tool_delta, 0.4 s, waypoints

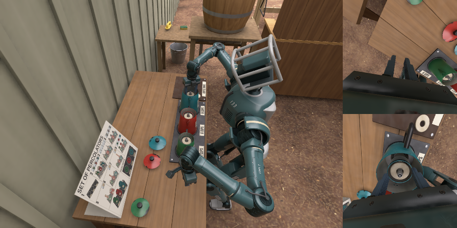R 137 925 1108, 0 100 0, 94 0 33, 62. L 69 881 426, -1 100 0, -25 0 97, 24. Base. Camera 1103, 0 72 69, 100 0 0

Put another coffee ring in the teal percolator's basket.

R502501486500501499508 L499500500 B500500500
